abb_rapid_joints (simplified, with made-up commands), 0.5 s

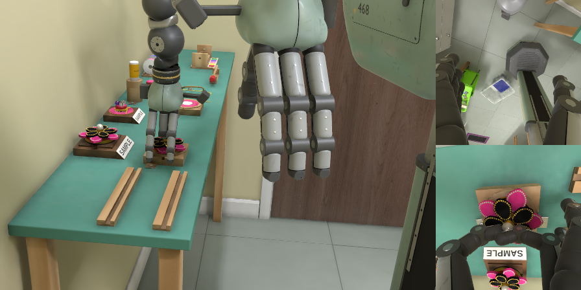R joints 98 63 -122 117 -70 -9 71, 411 -358 44, -2 -8 -100, 32 94 -8, 0, tips 0 -15 126, 23 78 145, 0 -8 114, -23 78 145. L joints -21 137 34 130 -61 34 -108, 403 268 311, 0 0 -100, 0 -100 0, 126, tips 0 76 145, 23 -74 147, 0 -74 147, -23 -74 147. Torso joints 796. Base. Camera 570 704 488, -24 -89 -39, -97 24 4
T_ROB_R: MoveAbsJ [98.3,62.5,-122.3,116.8,-70.0,-9.4,71.1], v10, fine, tool0;
T_ROB_R: g_MoveTo 0.0;
T_ROB_R: Set_thumb [0.0,-15.1,126.2];
T_ROB_R: Set_index [23.0,77.7,144.9];
T_ROB_R: Set_middle [0.0,-7.8,113.6];
T_ROB_R: Set_ring [-23.0,77.7,145.1];
T_ROB_L: MoveAbsJ [-20.7,137.2,34.0,130.3,-61.3,34.4,-107.8], v10, fine, tool0;
T_ROB_L: g_MoveTo 126.1;
T_ROB_L: Set_thumb [0.0,75.8,144.9];
T_ROB_L: Set_index [23.0,-74.1,146.5];
T_ROB_L: Set_middle [0.0,-74.1,146.5];
T_ROB_L: Set_ring [-23.0,-74.1,146.5];
Set_torso [796.1];
Set_base [0.0,0.0,0.0];

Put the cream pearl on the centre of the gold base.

T_ROB_R: MoveAbsJ [99.0,62.8,-121.7,117.7,-71.0,-8.7,71.7], v20, fine, tool0;
T_ROB_R: Set_thumb [0.0,0.7,119.9];
T_ROB_R: Set_index [23.0,80.6,143.8];
T_ROB_R: Set_middle [0.0,-11.0,121.8];
T_ROB_R: Set_ring [-23.0,80.6,144.0];
T_ROB_L: MoveAbsJ [-20.4,137.2,34.0,130.4,-61.4,34.6,-107.8], v10, fine, tool0;
Set_base [0.1,0.1,0.0];
